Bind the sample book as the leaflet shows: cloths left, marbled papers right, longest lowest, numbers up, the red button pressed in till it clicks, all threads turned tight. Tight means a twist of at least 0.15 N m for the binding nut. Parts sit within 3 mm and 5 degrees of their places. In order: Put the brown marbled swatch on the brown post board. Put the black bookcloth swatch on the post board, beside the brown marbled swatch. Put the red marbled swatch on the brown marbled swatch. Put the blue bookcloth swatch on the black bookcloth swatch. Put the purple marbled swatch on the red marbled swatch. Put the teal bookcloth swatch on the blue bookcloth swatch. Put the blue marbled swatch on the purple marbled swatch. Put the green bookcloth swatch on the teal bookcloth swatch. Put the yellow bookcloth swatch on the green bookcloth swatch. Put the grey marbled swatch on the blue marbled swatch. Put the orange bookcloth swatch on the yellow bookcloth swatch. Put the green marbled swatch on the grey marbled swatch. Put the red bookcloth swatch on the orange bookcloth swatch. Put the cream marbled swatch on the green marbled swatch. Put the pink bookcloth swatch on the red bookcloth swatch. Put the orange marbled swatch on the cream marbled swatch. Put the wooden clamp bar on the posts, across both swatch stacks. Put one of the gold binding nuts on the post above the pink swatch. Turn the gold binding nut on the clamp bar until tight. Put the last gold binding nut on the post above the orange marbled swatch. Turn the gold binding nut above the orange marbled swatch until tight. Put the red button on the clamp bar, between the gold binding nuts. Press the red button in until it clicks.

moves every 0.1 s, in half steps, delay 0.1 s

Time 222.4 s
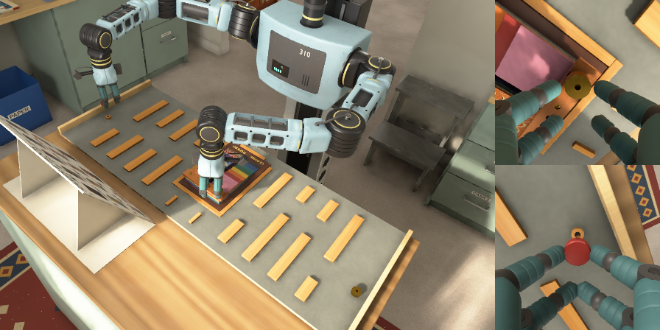C546 R405697508500600500456500590018t518483631i519517631m481506627r481494627e445640574 L493700421500600500506500400028t519522631i519478631m481478631r481521631e570647422

L515500478500356500500e507494496
L520500482500358500500
L523502487500358500500
L521504491500382500500
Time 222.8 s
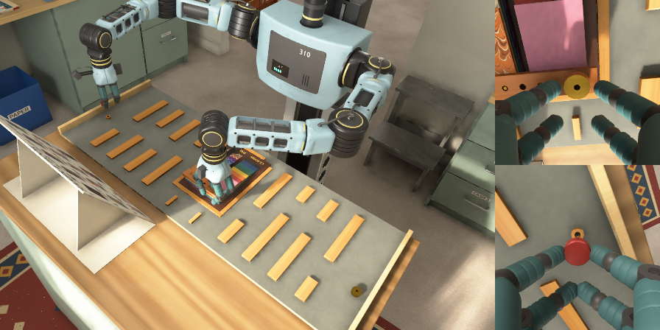C546 R404697508500600500456500590018t518483631i519517631m481506627r481494627e445640574 L495700417500600500578500437028t519522631i519478631m481478631r481521631e571646422

L514504496500424500500
hold
hold
hold
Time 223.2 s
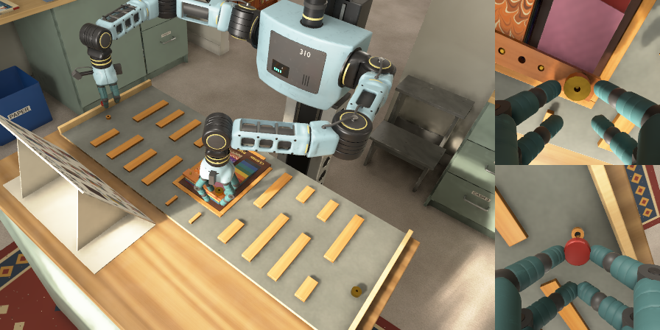C546 R405697508500600500456500590018t518483631i519517631m481506627r481494627e445640574 L497701416500600500597500476028t519522631i519478631m481478631r481521631e574647420

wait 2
L504500499t500496500i500504500m500504500r500496500
hold
Lt500496500i500504500r500496500
L504500502t500496500i500499500m500504500r500496500
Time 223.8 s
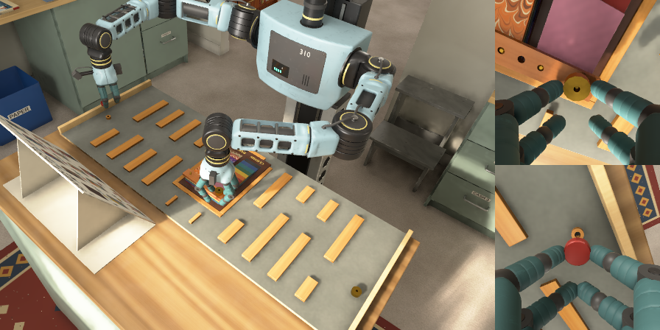C546 R404697508500600500456500590018t518483631i519517631m481506627r481494627e445640574 L497701416500600500597500476022t519518631i519480631m481482630r481518631e574647420

Lt500501500r500496500
Lt500501500m500504500r500496500
Lr500496500
Lm500504500r500496500
Lr500496500
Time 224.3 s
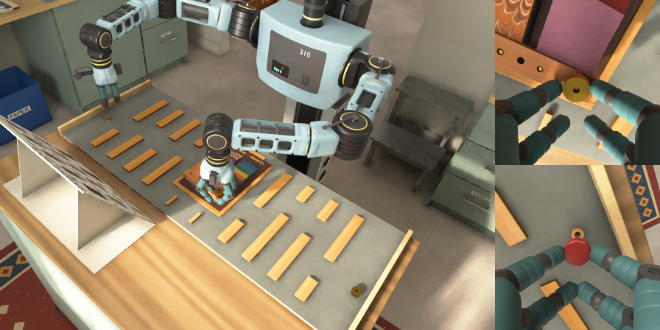C546 R405697508500600500456500590018t518483631i519517631m481506627r481494627e445640574 L497701416500600500597500476023t519519631i519479631m481486630r481514631e574647420

Lm500504500
Lt500496499i500506499m500504499r500495498
Lt500488496i500518494m500514493r500485493
Lt500498501i500499501m500501501r500500501
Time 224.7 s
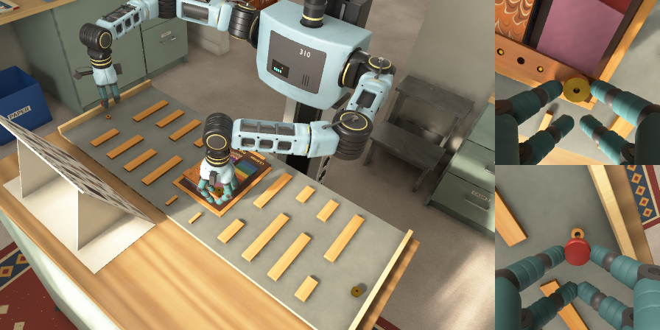C546 R405697508500600500456500590018t518483631i519517631m481506627r481494627e445640574 L497701416500600500597500476022t519518631i519480631m481490630r481509630e574647420

Rt500512496i500483494 Lt500495498i500509497m500506498r500494498
Lt500488495i500520492m500516492r500485492
Lt500485493i500524489m500520488r500480488
L502498499498504501500m500518489
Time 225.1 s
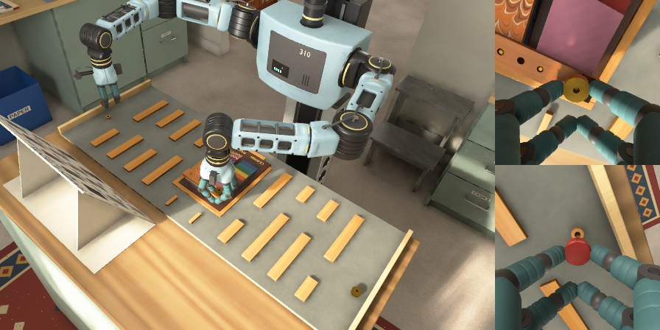C546 R405697508500600500456500590018t518483631i519518631m481506627r481494627e445640574 L497701416500600500597500476018t519516630i519481631m481494629r481505629e574647420

L498498501498520501500t500485494i500524489m500519489r500481489
L496498501500542500500m500520489r500480489
L489498505500578500500i500525488r500480488
L487498509500610500500t500484493i500526487m500522487r500478487
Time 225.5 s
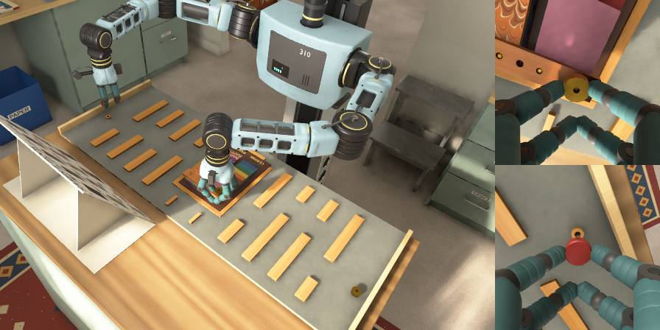C546 R405697508500600500456500590018t518484631i519518631m481506627r481494627e445640574 L497701416500600500594500467017t519515630i519482630m481494629r481505629e573647421

L485498514500632500500t500483492i500527487r500478486
L489498519500642500500
L491498523500644500500
L496498527501644502500
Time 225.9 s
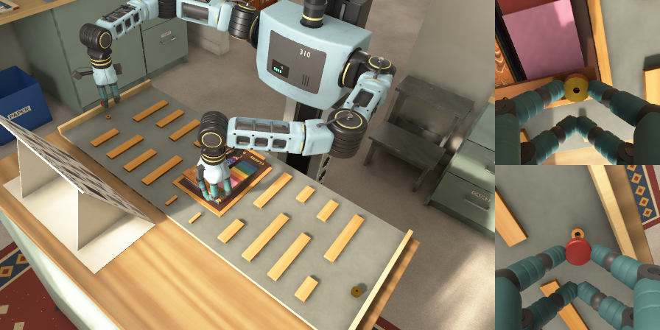C546 R404697508500600500456500590018t518484631i519518631m481506627r481494627e445640574 L494701418500600500552500415017t519515630i519482630m481494629r481505629e571647422

L501498528501644502500
L508498526500644500500
L512498526500644500500
L517498522500644500500
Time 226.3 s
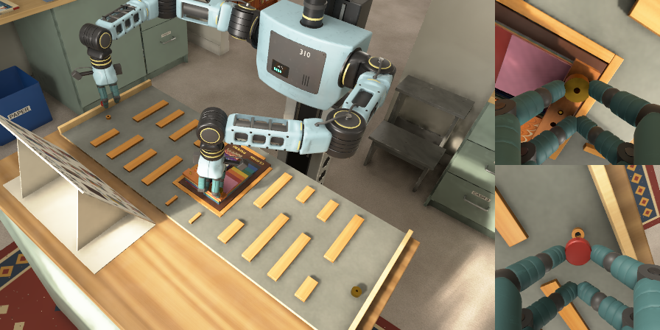C546 R404697508500600500456500590018t518484631i519518631m481506627r481494627e445640574 L493701422500600500471500404017t519516630i519483630m481494629r481505629e570647422

L522498519500644500500
L524498515500642500500
L527498511500642500500
L529498507500642500500
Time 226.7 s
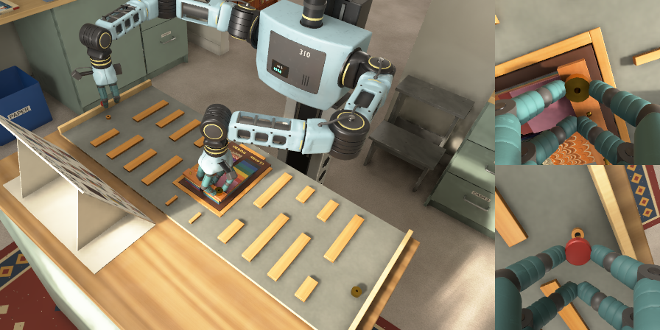C546 R404697508500600500456500590018t518484631i519518631m481506627r481494627e445640574 L496701425500600500410500457017t519516630i519483630m481494629r481505629e573647421

L530498502500644500500
L528498496500644500500
L527500490500644500500
L523500487500640500500
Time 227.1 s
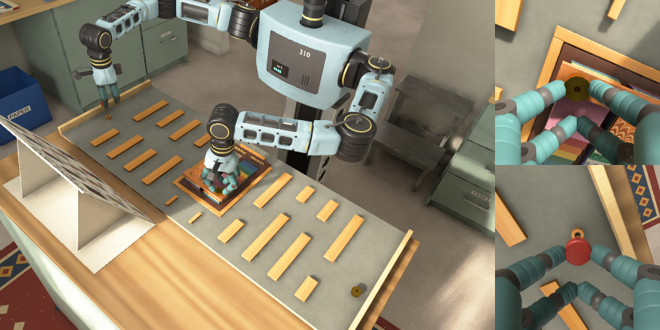C546 R404697508500600500456500590018t518484631i519518631m481506627r481494627e445640574 L500701425500600500407500538016t519516630i519483630m481494629r481505629e577647419

L519498485500620500500
L513498487500596500500
L508498490500568500500
L507498493500546500500
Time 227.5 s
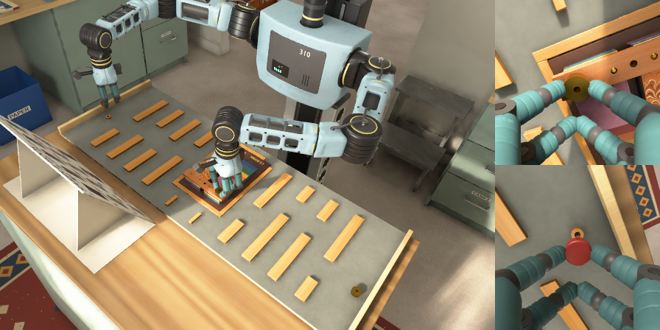C546 R404697508500600500456500590018t518484631i519518631m481506627r481494627e445640574 L502702423500600500456500590016t519516630i519483630m481494629r481505629e579647418

L505498497500526500500
hold
hold
hold
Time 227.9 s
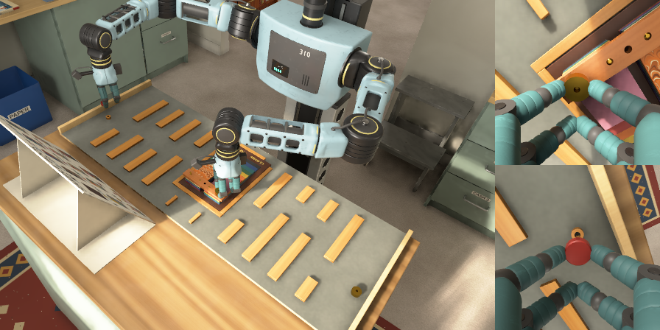C546 R404697508500600500456500590018t518484631i519518631m481506627r481494627e445640574 L503702422500600500475500597017t519516630i519483630m481494629r481505629e579647418

hold
L503498498500514500500
L505498497500528500500
L504498492500546500500
L505498489500556500500i501527487
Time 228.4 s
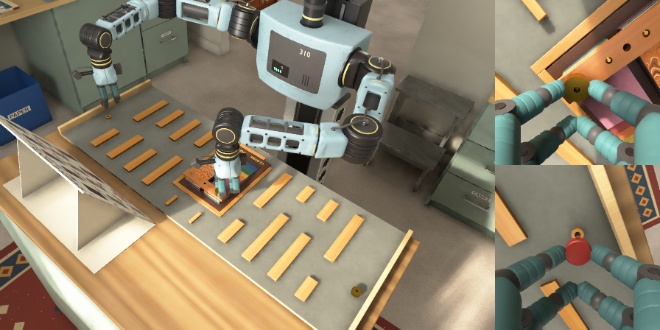C546 R404697508500600500456500590018t518484631i519518631m481506627r481494627e445640574 L503701422500600500481500598017t519516630i519483630m481494629r481505629e579647418

L505498489500564500500i501527487
L502498489501566502500t499483493i501526487
L502500489501566502500i501527487
L501500490499566503500i502527487
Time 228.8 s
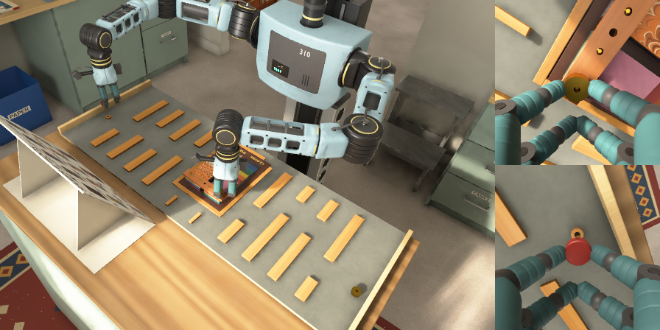C546 R404697508500600500456500590018t518484631i519518631m481506627r481494627e445640574 L503701420500600500515500599017t519516630i519483630m481494629r481505629e580647418

L499498491498566501500i502527487
L499498491498564501500i502527487
L497498492500554500500i502527487
L498498494500542500500i502527487
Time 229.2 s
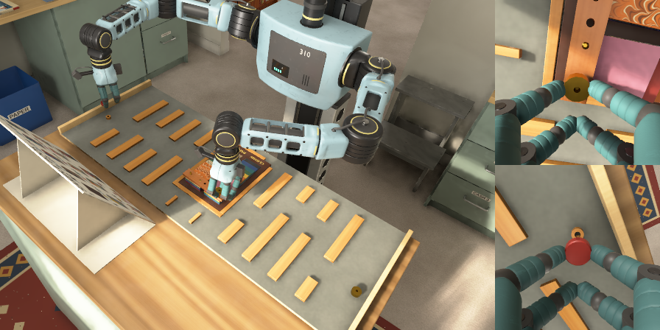C546 R405697508500600500456500590018t518484631i519518631m481506627r481494627e445640574 L502702418500600500551500586017t519516630i519483630m481494629r481505629e579647418

L501498497500526500500i502527487
Li502527487
Li502527487
Li502527486
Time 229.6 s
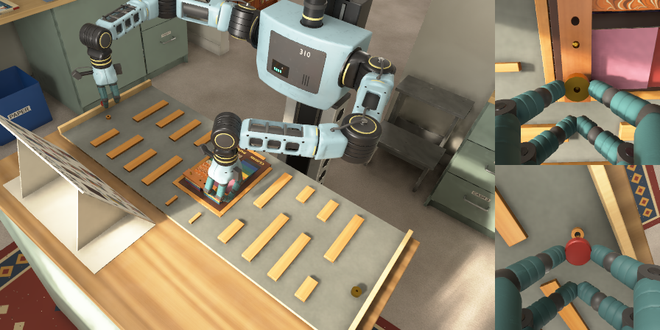C546 R404697508500600500456500590018t518484631i519518631m481506627r481494627e445640574 L502701418500600500566500575017t519516630i519483630m481494629r481505629e579647418

Li502527486
Li502527486
Li502526487r500479487
Lt500492497i501513495m500511494r500489494
Lt500501500i500499500m500499500r500501500
Lt500502500i500498500m500498500r500502500
Lt500504500i500496500m500496500r500504500
Lt500506500i500494500m500488501r500513501
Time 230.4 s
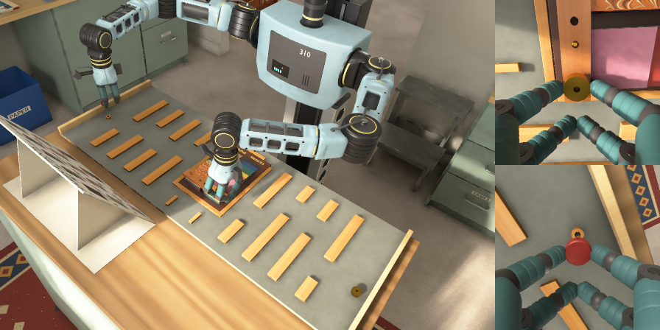C546 R405697508500600500456500590018t518484631i519518631m481506627r481494627e445640574 L502701418500600500566500575022t519518630i519480631m481492629r481507629e579647418

L503500501t499506500i500494500m500488501r500513501
Lt499501500i500499500m500490501r500511501
Lt500500501m500493501r500508501
L503490501t500500501i500501501m500495501
